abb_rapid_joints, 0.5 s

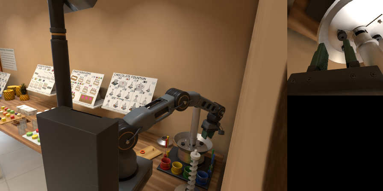R joints 33 62 52 9 70 -85, 582 -299 189, 2 17 -99, -76 65 9, 35. Torso joints 580. Base. Camera -481 -359 727, 86 42 -28, 44 -90 4
MoveAbsJ [32.5,62.0,52.2,9.2,70.2,-85.2], vmax, fine, tool0;
g_MoveTo 35.3;
Set_torso [580.3];
Set_base [0.0,0.0,0.0];

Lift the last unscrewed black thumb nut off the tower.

MoveAbsJ [33.7,62.1,55.6,16.0,71.0,-120.4], vmax, fine, tool0;
Set_base [0.1,0.0,0.0];
